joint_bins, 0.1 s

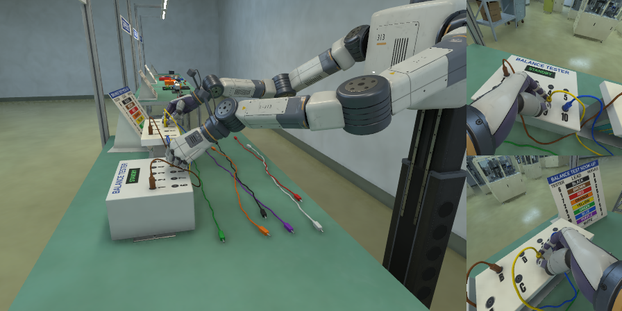R joints 45 42 -38 72 27 -46 96, 763 -380 177, 58 44 -69, 57 -82 -3, 1, tips 17 35 124, 21 55 126, 7 45 64, -10 42 57, -22 41 52. L joints 67 6 -82 56 27 -43 116, 756 -63 132, 30 -62 -73, -87 -49 6, 0, tips 15 -38 125, 16 -58 127, 7 -45 64, -10 -42 57, -22 -41 51. Torso joints 815. Camera 780 760 421, -22 -92 -33, -97 24 0

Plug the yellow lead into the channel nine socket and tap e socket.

127 136 129 139 132 123 127 18 127 123 129 127 133 129 128 128 130 128 128 129 128 128 129 129 135 129 140 128 121 129 17 128 134 129 127 123 129 128 128 128 128 128 128 128 128 128 128
